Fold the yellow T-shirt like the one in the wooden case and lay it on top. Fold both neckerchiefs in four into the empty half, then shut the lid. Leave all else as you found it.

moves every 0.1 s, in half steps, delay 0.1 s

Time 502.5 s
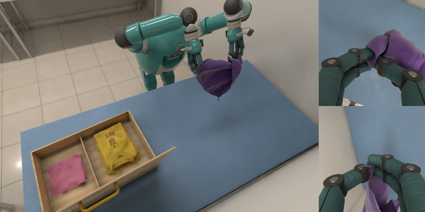C555 R554650409530585457470552580000t500499642i512502643m488506646e469633438 L605650432534587466430500429000t500505643i512495645m488493645e623632506

R500498500499500502500 L500500500
hold
hold
hold
hold
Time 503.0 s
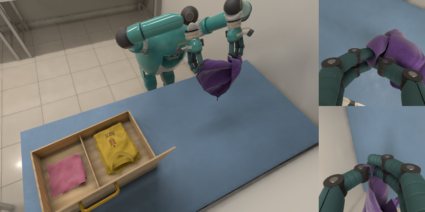C555 R554650409529585456470552580000t500499642i512502643m488506646e470633438 L605650432534588467430500428000t500505643i512495645m488493645e623632506

hold
hold
hold
hold
hold
hold
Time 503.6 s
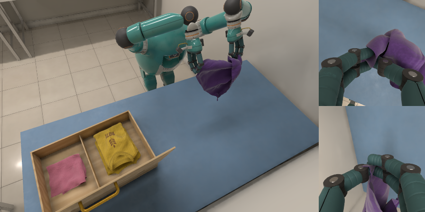C555 R554650409529585456470552580000t500499642i512502643m488506646e470633438 L605650432534588467430500428000t500505643i512495645m488493645e623632506

hold
R500498500 L498506499502496504500
R500496500499500502500 L495510497504494505500
R500496500 L493514495505492506500
R500494500496500502500 L491516496506490509500
R500492500496500502500 L492518494507488510500
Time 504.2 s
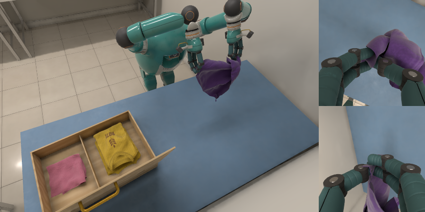C555 R554649409529585455469552579000t500499642i512502643m488506646e470633439 L604652432532590471434499425000t500505643i512495645m488493644e622633504

R502492501498500503500 L489518495507486510500
R500492500498500503500 L489522492508484513500m500519491
R500492500496500502500 L487524491510484514500
R502492501495500504500 L487526491510484514500
R502490501495500504500 L486528492510482517500
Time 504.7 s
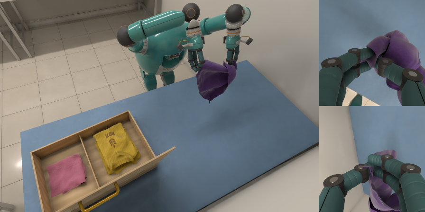C555 R554647409527584452468554578000t500499642i512502643m488506646e472631440 L600658430525595482445498416000t500505643i512495645m488494644e618636498

R502488501495500504500 L484532491512480518500
R500488500495500504500 L483534490512478518500e486510482
R500488500495500504500 L481532489510478520500e487504488
R499488502495500507500 L483528490508478520500
R500490503495500507500 L483528490508480520500
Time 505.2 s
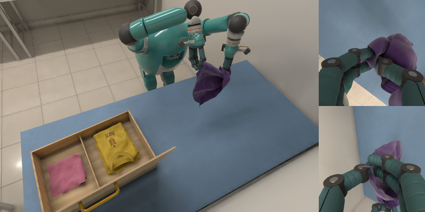C555 R554644409524582449466557575000t500499642i512502643m488506646e474629441 L595667428510599495463499407000t500505643i512495645m488494644e615639494

R503492500494500505500 L481528489505480521500
R503492500492500504500 L479528488505480521500
R502490501494500505500 L481528489505480521500
R500490503494500505500 L480528490505478523500
R502490501494500505500 L480528490505478521500m500518491
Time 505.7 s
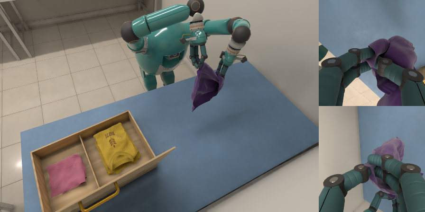C555 R554641409520581444463559572000t500499642i512502643m488506646e476628443 L589675425491600501482499402000t500505643i512495645m488494644e617645490

R502492501495500504500 L486522492503482517500t500484491i500513494m500513494
L492514494502488514500t500499499i500500499m500501499
R500498500499500502500 L497506498501492508500t500509503i500492502m500492502
L498504499501494506500t500511503i500491502m500492502
R500498500 L498502499501496506500t500516503i500486502m500487502
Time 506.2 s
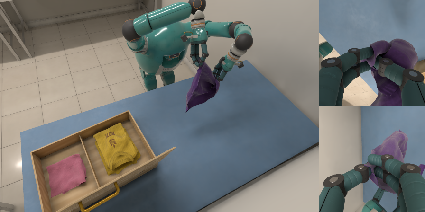C555 R554640409518579442462560570000t500500642i512502643m488506646e477627443 L586679424478598501495500400001t500509644i512491646m488491645e620648490

L500502500499496504500t500507501i500494501m500494501
L500502500499494504500t500507500i500492500m500492500
L500502500501494506500t500502500i500497500m500497500
L500502500501496506500t500507500i500492500m500492500
R500498500 L503504500498496506500t500503500i500497500m500496500
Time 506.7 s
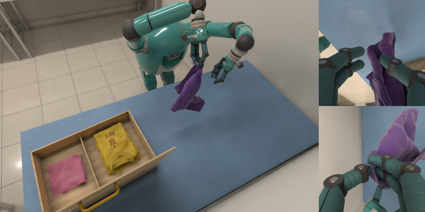C555 R554640409518579442462560570000t500500642i512502643m488506646e477627443 L586679423473596500500500400024t500521646i512480647m488480646e622649490

L508508503499492509500t500509500i500491500m500491500
R500498503497500500500 L514510508498490513500t500503500i500497500m500497500
R502498501 L525514513497488518500t500510500i500490500m500490500
R500498500496500502500 L534520517497486522500t500503500i500497500m500497500
R500498500496500502500 L538522520497486525500t500510500i500490500m500490500
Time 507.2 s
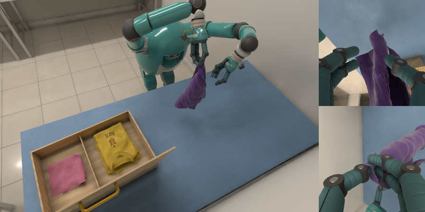C555 R554639409518578441462561569000t500500642i512502643m488506646e477627444 L590682425462593495509499400044t500531646i512470647m488470647e634654497

R500498500496500502500 L537522521497486525500t500503500i500497500m500497500
R500496500496500502500 L535520520497486525500t500510500i500490500m500490500
R500496500496500502500 L534520517495486524500t500503500i500497500m500497500
R500498500496500502500 L533520516497486522500t500510500i500490500m500490500
R500500500496500502500 L532520518498488520500t500503500i500496500m500496500e536522546
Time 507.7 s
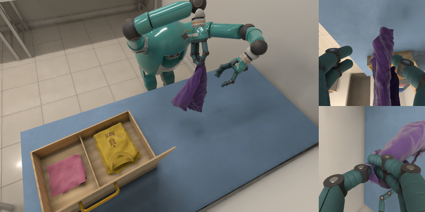C555 R554638409517576438460563567000t500500642i512502643m488506646e477626444 L599688430444581486523499403061t500540646i512461647m488461647e648663510

R500498500 L530516514497490518500t500511500i500489500m500489500
L528514513497492515500t500504500i500496500m500496500
L525512513496492512500t500509499i500490499m500491499
L526512511495492511500t500504499i500496499m500496499
R500498500 L523510512496494509500t500508500i500492500m500492500
